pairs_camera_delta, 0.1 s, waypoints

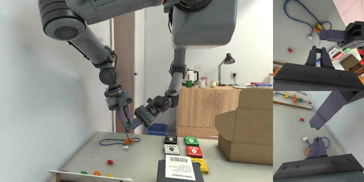R -36 168 807, -76 49 -42, -64 -68 36, 3. L -40 131 758, 33 93 15, 86 -36 35, 17. Base. Camera 380, 0 -98 -18

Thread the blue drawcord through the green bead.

R: position x=+0 y=+0 z=+0 rotation rx=-0.4 ry=+0.5 rz=-0.1 grip=-3 | L: position x=+0 y=+5 z=+9 rotation rx=+0.2 ry=-0.1 rz=+0.2 grip=-17 | base forward=+0 left=+0 turn_left=+0.0
